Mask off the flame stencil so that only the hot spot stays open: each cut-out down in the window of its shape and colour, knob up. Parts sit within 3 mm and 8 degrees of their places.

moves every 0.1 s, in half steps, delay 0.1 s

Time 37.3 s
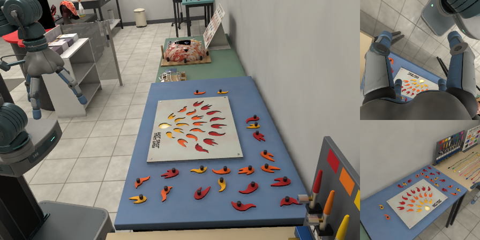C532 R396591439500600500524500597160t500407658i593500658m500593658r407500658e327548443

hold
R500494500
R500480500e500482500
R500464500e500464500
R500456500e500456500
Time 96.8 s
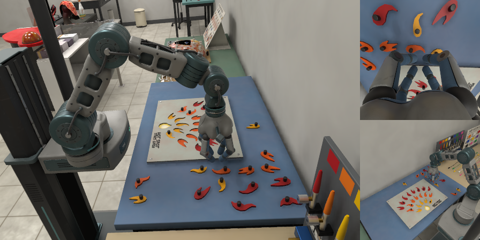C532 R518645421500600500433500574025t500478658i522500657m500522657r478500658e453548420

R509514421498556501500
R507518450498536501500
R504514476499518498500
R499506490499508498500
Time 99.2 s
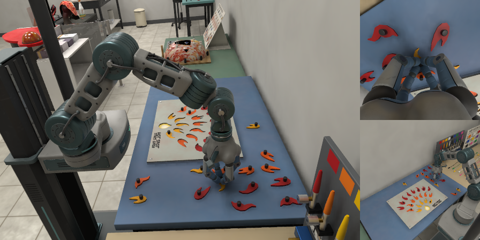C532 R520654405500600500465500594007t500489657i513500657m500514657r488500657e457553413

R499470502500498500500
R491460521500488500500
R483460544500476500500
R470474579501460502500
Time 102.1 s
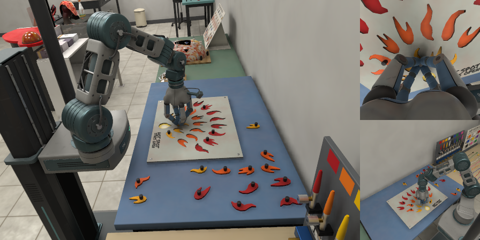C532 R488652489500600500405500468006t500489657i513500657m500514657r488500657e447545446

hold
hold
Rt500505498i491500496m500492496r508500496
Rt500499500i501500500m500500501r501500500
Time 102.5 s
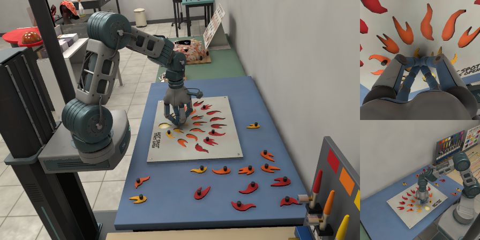C532 R487652489500600500405500468006t500489657i513500657m500514657r488500657e447545446

Rt500498500i502500500m500502500r498500500
Rt500496500i504500500m500504500r496500500
Rt500491499i508500499m500508499r491500499
Rt500491500i508500500m500509500r491500500
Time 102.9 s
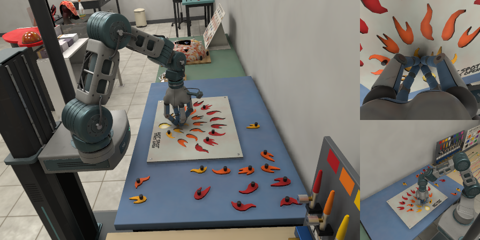C532 R487652489500600500405500469012t500486657i516500658m500517657r485500657e447545446

Ri505500500m500504500r494500500
hold
R500492500
R500474500
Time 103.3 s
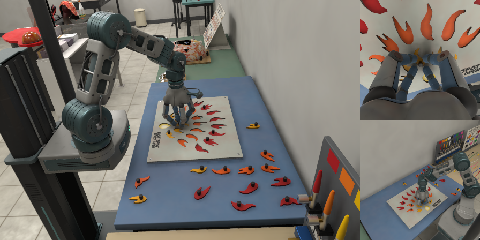C532 R487652489500600500405500469026t500478657i522500657m500523657r478500657e447545446

R506466490500510500500
R513472473500526500500
R527484449500550500500
R543492422500578500500
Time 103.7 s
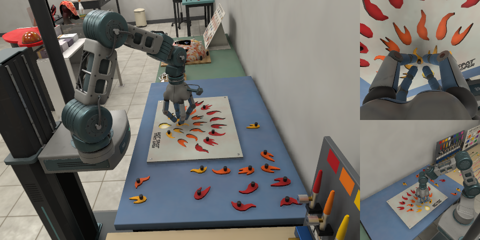C532 R489646487500600500403500477025t500478657i522500657m500522657r478500657e445543443

R550498403498596501500
R551500399498602501500
R551500399500602500500e507510465
R553500398500600500500e509514464
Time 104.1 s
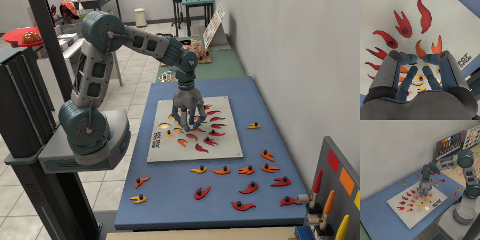C532 R499645468500600500409500542025t500478657i522500657m500522657r478500657e446543436

R553500398499600498500
R554500400498602499500
R554500400498602501500
R554500400500600500500
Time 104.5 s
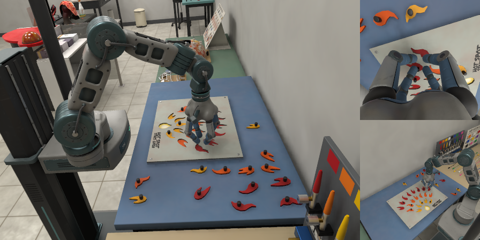C532 R510645446500600500463500593025t500478657i522500657m500522657r478500657e449546428

R550504403500596500500
R548510410499592498500e530526467
R538516427498574499500
R524518450498550501500
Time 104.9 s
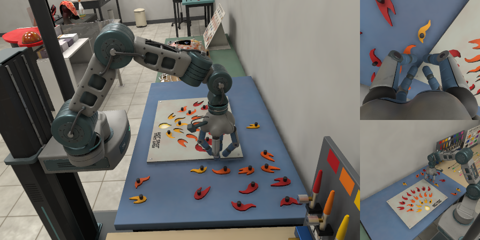C532 R521646425500600501534500594025t500478657i522500657m500522657r478500657e456550421

R514514475499526498500
R506506492499510498500
hold
hold
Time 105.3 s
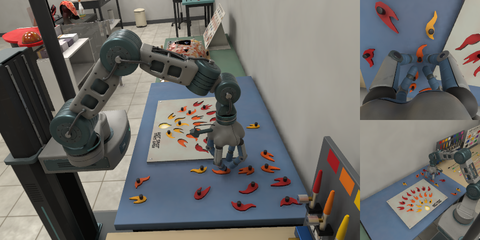C532 R525649418500600500556500583025t500478657i522500657m500522657r478500657e459553418

hold
R498514501t500504500i495500500m500496500r504500500
R498526499
R499526498t500504500i495500500m500496500
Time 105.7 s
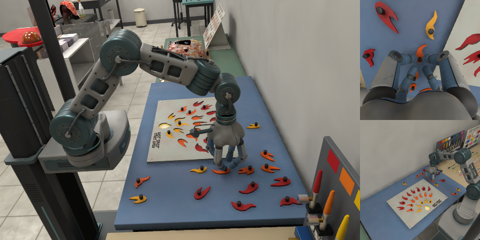C532 R524650418500600500556500583024t500478657i522500658m500522657r478500657e460553418

R500514500t500504500i495500500m500496500r504500500
Rt500504500i495500500m500496500r504500500
Rt500504500i495500500m500496500r504500500
R500500500t500505500i495500500m500495500r504500500
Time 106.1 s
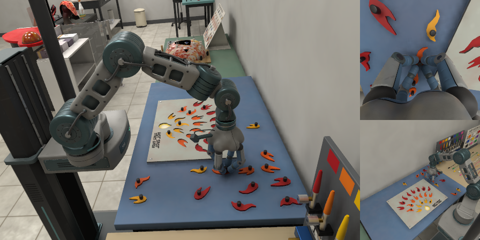C532 R524654418500600500556500583014t500484657i515500658m500517657r483500657e461554418

Rt500505500i495500500m500495500r504500500
Rt500499500i500500499m500495500r499500500
Rt500503498i493500496m500495497r506500497
Rt500508495i487500492m500489493r512500493
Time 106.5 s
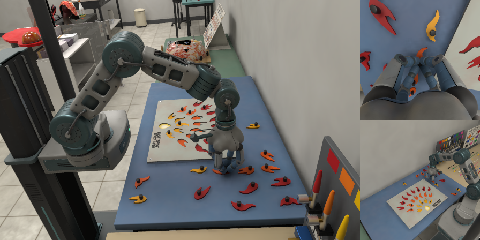C532 R524653418500600500556500583008t500486658i513500659m500514658r485500658e461554418

Rt500512493i482500490m500485490r517500490
Rt500511494r516500491
hold
R500498500
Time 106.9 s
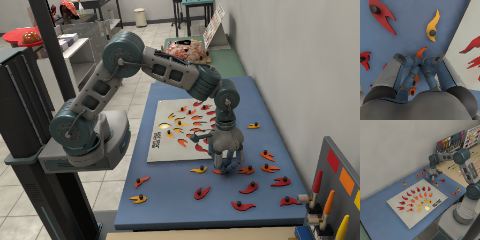C532 R524654418500600500556500583006t500487657i511500657m500512657r486500657e461554418

R500484500
R499470502500496500500
R493460512500484500500
R487458527500464500500
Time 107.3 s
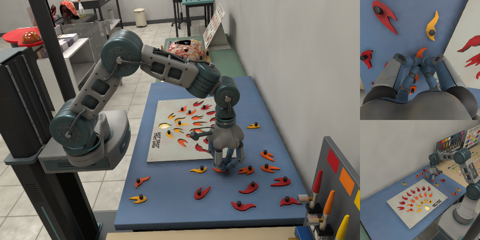C532 R524650418500600500555500584006t500487657i511500657m500512657r486500657e460553418

R475472546500438500500
R465490561500416500500
R463500568500406500500
R461500571501404502500e475494521
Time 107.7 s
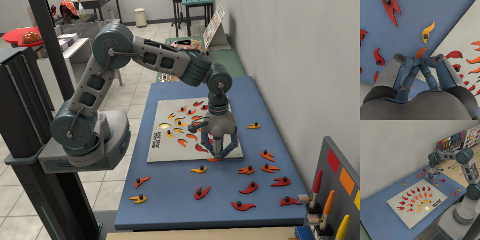C532 R518645429501600500506500600006t500487657i511500657m500512657r486500657e453547423

R461500571501402502500
R461500569500402500500
R463500570500404500500
R461500571501404502500
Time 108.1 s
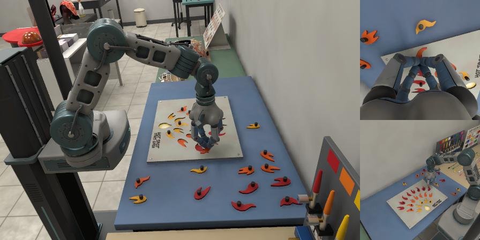C532 R510645444500600500438500579006t500487657i511500657m500512657r486500657e448545428

R461500569501404502500
R463500568500404500500
R464500566502410499500
R466500559502420501500
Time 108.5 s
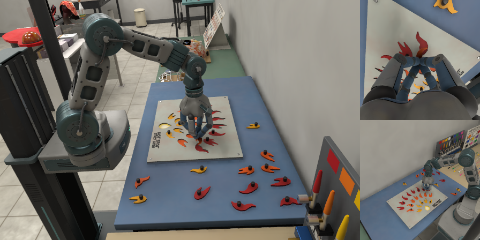C532 R503645457500600499404500527006t500487657i511500657m500512657r486500657e446544432

R476506542501442502500
R486512525500464500500e499508513
R495510512500484500500
hold
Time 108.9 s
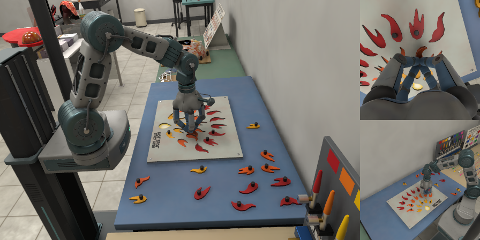C532 R497646467500600500402500481006t500487657i511500657m500512657r486500657e445544435

hold
hold
R498510499
R498520499
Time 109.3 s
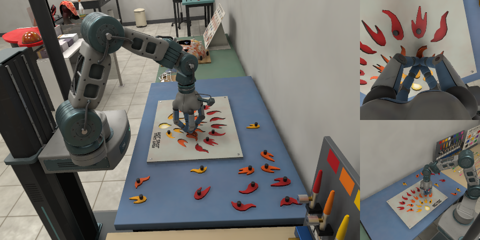C532 R497647467500600500402500480006t500487657i511500657m500512657r486500657e445544435

R498520501
R500516500
R500512500
R500510500i484499491r516499492
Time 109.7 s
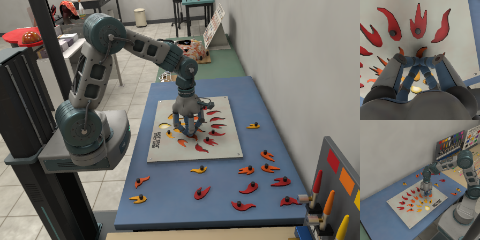C532 R497650467500600500402500481006t500487657i511500657m500512657r486500657e446545436

Ri484499491r516499492
Ri484499491r516499491
Ri484499491r516499491
Ri484499491r516499491
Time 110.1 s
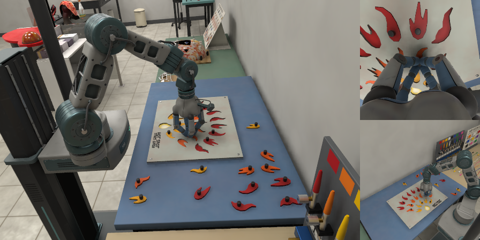C532 R497652467500600500402500481006t500487657i511500657m500512657r486500657e446545437

Rt500507497i488499494m500489494r512499494
Rt500502499i496500498m500496498r504500498
Rt500499500i501500500m500501500r499500500
Rt500497500i503500500m500503500r497500500
Rt500495500i505500500m500505500r495500500
Rt500492500i510500500m500508500r492500500
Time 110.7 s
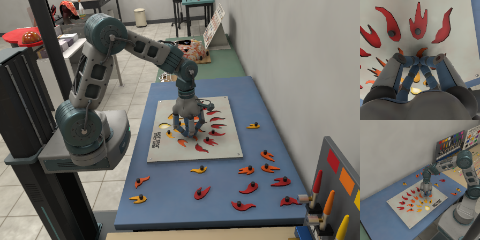C532 R497652467500600500402500481011t500485657i514500657m500515657r484500657e446545437

Rt500494500i508500500r494500500
hold
R500498500r499500500
R500482500
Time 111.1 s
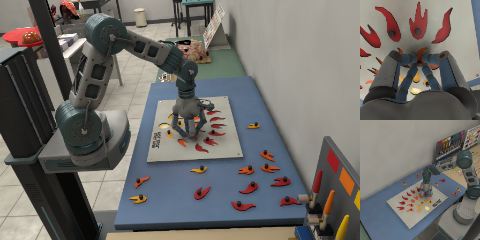C532 R497652467500600500402500481024t500478657i522500657m500522657r478500657e446545437

R503468497
R518468491500504500500
R540478481500510500500
R572490466500516500500
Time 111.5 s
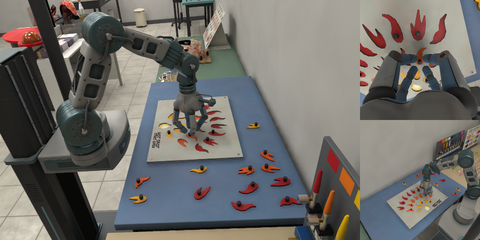C532 R500646466500600500402500483025t500478657i522500657m500522657r478500657e445544435

R595498453500522500500
R608500448500526500500
R609500445500526500500
R607500446499526498500e572542491
